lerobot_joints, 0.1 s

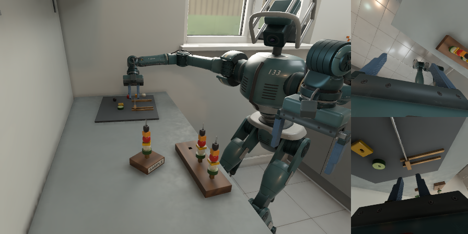R joints 98 78 -103 61 -46 82 95, 471 -519 82, 29 58 -76, -89 45 0, 32. L joints 122 50 -107 70 -74 105 -161, 512 381 232, 0 0 -100, 0 -100 0, 110. Torso joints 274. Base. Camera 989 547 508, -55 -72 -42, -80 59 3
{"right_j1.pos": 98.1, "right_j2.pos": 78.4, "right_j3.pos": -102.6, "right_j4.pos": 61.0, "right_j5.pos": -46.2, "right_j6.pos": 81.8, "right_j7.pos": 94.7, "right_grip.pos": 29, "left_j1.pos": 122.5, "left_j2.pos": 50.4, "left_j3.pos": -107.2, "left_j4.pos": 70.1, "left_j5.pos": -73.7, "left_j6.pos": 104.6, "left_j7.pos": -161.2, "left_grip.pos": 100, "t1.pos": 274.4, "forward.pos": 0.0, "left.pos": 0.0, "turn_left.pos": 0.0}

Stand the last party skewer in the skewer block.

{"right_j1.pos": 97.1, "right_j2.pos": 78.3, "right_j3.pos": -102.9, "right_j4.pos": 61.1, "right_j5.pos": -45.8, "right_j6.pos": 80.7, "right_j7.pos": 94.0, "right_grip.pos": 29, "left_j1.pos": 122.5, "left_j2.pos": 50.3, "left_j3.pos": -107.2, "left_j4.pos": 70.1, "left_j5.pos": -73.7, "left_j6.pos": 104.6, "left_j7.pos": -161.2, "left_grip.pos": 100, "t1.pos": 274.3, "forward.pos": -0.1, "left.pos": 0.0, "turn_left.pos": 0.0}
